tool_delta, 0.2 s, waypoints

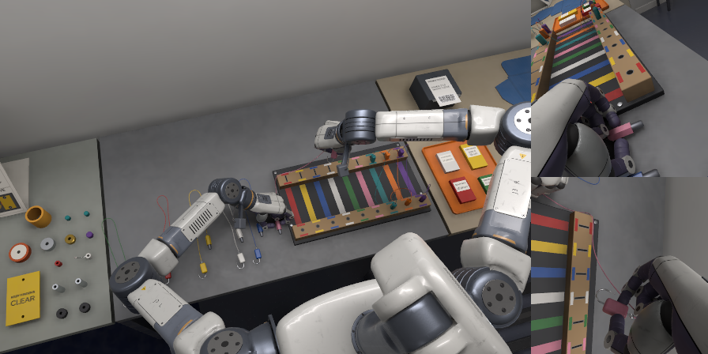R 199 970 572, 40 90 17, -86 31 40, 4, tips 18 33 106, 19 60 108, 7 45 63, -10 42 56, -22 42 51. L 41 1138 415, 22 94 -26, -96 15 -25, 6, tips 18 -32 106, 18 -62 107, 6 -43 75, -10 -40 66, -21 -39 60. Base. Camera 1936, 0 89 45, 100 0 0

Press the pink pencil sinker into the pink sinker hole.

R500500500500500500496t499504498i501493497m500499500r500500501l501500500 L500500501500500500494t500496500i500505500m500499500r500500500l500500500 B500500500
